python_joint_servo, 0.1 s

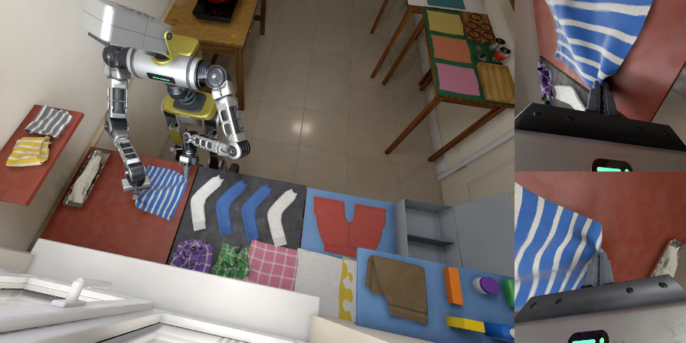R joints 42 4 -52 76 12 -103 6, 504 -84 854, 24 -30 -92, 57 -73 39, 2. L joints 50 30 -116 117 -9 -88 22, 337 90 802, 72 -1 -69, -69 2 -72, 3. Torso joints 474. Base. Camera 776 557 1980, -43 -9 -90, -25 97 2
right.servo_j([0.733, 0.078, -0.911, 1.321, 0.210, -1.803, 0.111])
right.gripper.move(0.002)
left.servo_j([0.870, 0.523, -2.026, 2.049, -0.164, -1.534, 0.386])
left.gripper.move(0.003)
torso.move(0.474)
base.move(0.000, 0.000, 0.000)

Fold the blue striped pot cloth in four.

right.servo_j([0.741, 0.058, -1.000, 1.339, 0.099, -1.849, 0.168])
right.gripper.move(0.003)
left.servo_j([0.870, 0.523, -2.027, 2.048, -0.165, -1.534, 0.386])
left.gripper.move(0.000)
